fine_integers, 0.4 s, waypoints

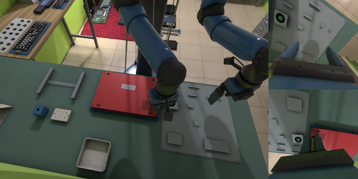R 547 86 107, 0 0 -100, 35 -94 0, 18. L 480 339 135, 0 0 -100, -30 95 0, 94. Base. Camera 794 19 633, -51 -7 -86, -16 99 2
54671,8616,10658,-30912,-5521,17,1755,48000,33917,13519,-4740,31045,-10,9400,0,0,0

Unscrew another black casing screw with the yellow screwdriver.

54505,8514,11707,-30910,-5543,20,0,47969,33900,13542,-4663,31068,-25,9400,-21,19,2
